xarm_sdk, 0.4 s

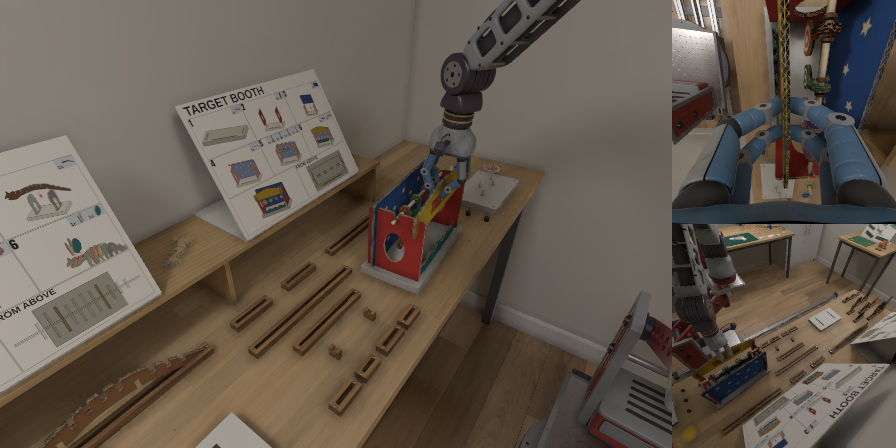R 46 -575 980, 1 -6 -100, 14 -99 6, 1, tips 18 -7 146, 18 10 146, -18 10 146, -18 -8 146. Base. Camera 780 -249 1387, -62 -56 -55, -66 75 -2
arm.set_servo_cartesian([46.3, -575.3, 979.8, 176.6, -0.3, 8.0])
arm.set_gripper_position(9)
arm.move_thumb(18.3, -7.2, 145.8)
arm.move_index(18.4, 10.1, 145.6)
arm.move_middle(-18.4, 9.7, 145.9)
arm.move_ring(-18.4, -7.5, 145.8)
base.move(0.0, 0.0, 0.0)

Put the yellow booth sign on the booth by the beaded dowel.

arm.set_servo_cartesian([46.2, -575.3, 981.0, 176.7, -0.3, 8.0])
arm.set_gripper_position(19)
arm.move_thumb(18.3, -7.4, 145.0)
arm.move_index(18.4, 11.1, 145.6)
arm.move_middle(-18.4, 10.3, 145.6)
arm.move_ring(-18.4, -7.5, 145.4)
